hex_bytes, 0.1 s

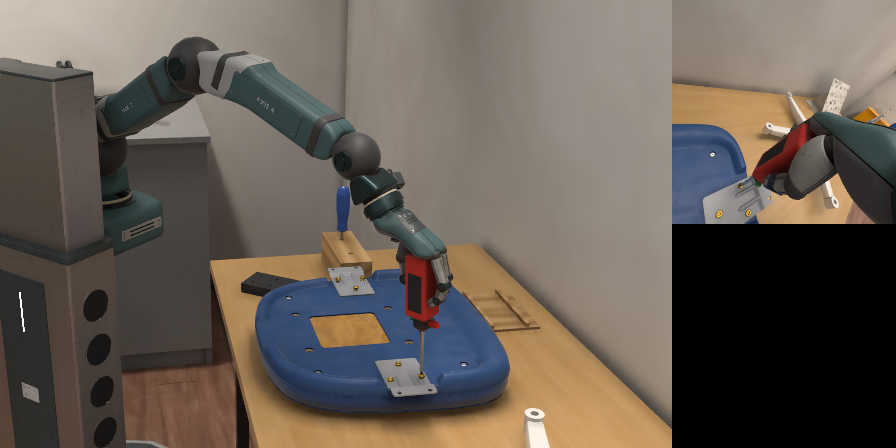R 151 567 1258, 9 100 5, 73 -3 -69, 36, tips 16 21 124, 22 70 125, 5 72 125. Base. Camera 787, 1 34 94, 100 -3 0

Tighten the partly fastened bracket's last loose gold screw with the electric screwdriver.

800800800800800800C9B800800800800800800800800800800800800
